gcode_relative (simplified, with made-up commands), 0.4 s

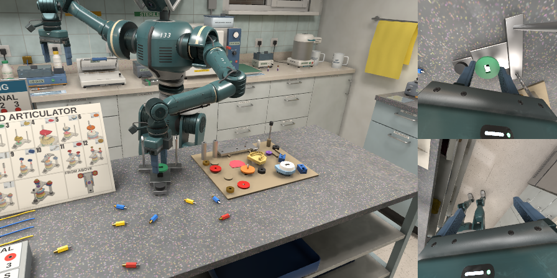R 375 -300 341, 0 0 -100, 0 -100 0, 110. L 515 261 63, -1 0 -100, -100 -8 1, 51. Base. Camera 1288 764 600, -83 -35 -43, -40 92 3

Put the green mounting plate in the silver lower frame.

T2 G91 G1 X0.0 Y-0.1 Z-5.3 A0.0 B0.0 C0.0 S41.3
